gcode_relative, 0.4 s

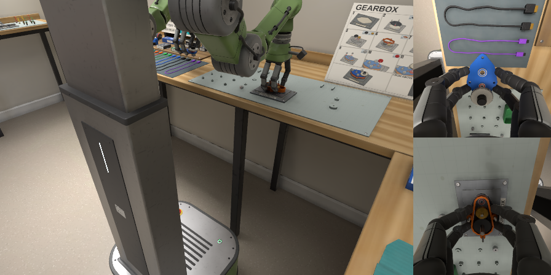R 414 -162 885, 0 1 -100, -100 2 0, 29, tips 18 -23 146, 18 23 145, -18 29 146, -18 -29 147. L 422 259 942, 0 0 -100, 100 -1 0, 42, tips 18 29 146, 18 -29 146, -18 -28 146, -18 28 146. Base. Camera -403 -536 1246, 63 54 -55, 64 -77 -2

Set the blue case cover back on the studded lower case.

T1 G91 G1 X-0.5 Y-14.3 Z51.4 A0.0 B0.0 C0.0 S36.2
T1 M100 (thumb) 0.0 -4.4 -0.5
T1 M100 (index) 0.0 4.7 0.4
T1 M100 (middle) 0.0 5.9 0.3
T1 M100 (ring) 0.0 -5.8 0.3
T2 G91 G1 X-1.4 Y-79.9 Z-0.2 A0.0 B0.0 C0.0 S27.4
